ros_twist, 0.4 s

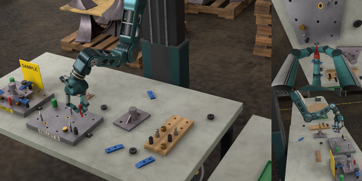R 513 -44 133, -1 0 -100, -79 61 1, 9, tips 0 -12 152, 11 6 152, -12 7 152. Base. Camera 1520 1020 1080, -68 -51 -52, -56 82 -8

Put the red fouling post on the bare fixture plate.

twist: {linear: {x: 0.130, y: -0.182, z: -0.006}, angular: {x: 0.01, y: 0.00, z: -0.22}}
gripper: {position: 0.000}
thumb: {thumb_x: 0.000, thumb_y: 0.000, thumb_z: 0.000}
index: {index_x: 0.000, index_y: 0.000, index_z: 0.000}
middle: {middle_x: 0.000, middle_y: 0.000, middle_z: 0.000}
cmd_vel: {linear: {x: 0.000, y: 0.000}, angular: {z: 0.000}}
